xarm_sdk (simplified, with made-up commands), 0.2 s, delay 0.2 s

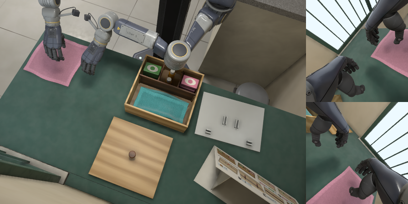R 426 -396 139, 2 0 -100, 96 29 2, 52, tips 15 13 124, 21 80 125, 4 80 125, -13 80 122, -28 83 110. L 436 -241 139, 2 0 -100, -92 39 -1, 51, tips 15 -13 124, 21 -80 125, 4 -80 125, -13 -81 121, -27 -83 109. Base. Camera 896 139 1130, -36 -6 -93, -32 94 7
right.set_servo_cartesian([426.5, -395.7, 139.3, 179.1, 0.2, 106.8])
right.set_gripper_position(458)
right.move_thumb(14.7, 13.3, 124.1)
right.move_index(21.0, 79.9, 125.2)
right.move_middle(3.9, 80.2, 124.9)
right.move_ring(-12.9, 80.5, 121.7)
right.move_little(-27.5, 82.6, 109.5)
left.set_servo_cartesian([435.9, -240.6, 138.7, -179.2, 0.5, -112.8])
left.set_gripper_position(456)
left.move_thumb(15.1, -13.3, 124.5)
left.move_index(21.4, -79.6, 125.1)
left.move_middle(3.9, -79.9, 125.1)
left.move_ring(-12.6, -80.5, 121.5)
left.move_little(-27.0, -83.0, 109.4)
base.move(0.0, 0.0, 0.0)

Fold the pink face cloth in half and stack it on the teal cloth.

right.set_servo_cartesian([411.1, -470.7, 113.4, 179.2, 0.4, 106.8])
right.set_gripper_position(461)
right.move_thumb(14.7, 13.9, 124.0)
right.move_index(20.9, 79.2, 125.2)
right.move_middle(3.9, 80.4, 124.9)
right.move_ring(-12.8, 80.3, 121.7)
right.move_little(-27.4, 81.8, 109.5)
left.set_servo_cartesian([420.8, -315.2, 113.6, -178.8, 0.3, -112.9])
left.set_gripper_position(458)
left.move_thumb(15.2, -13.1, 124.5)
left.move_index(21.4, -79.4, 125.1)
left.move_middle(4.0, -80.0, 125.1)
left.move_ring(-12.6, -79.9, 121.5)
base.move(-0.1, 0.0, 0.0)
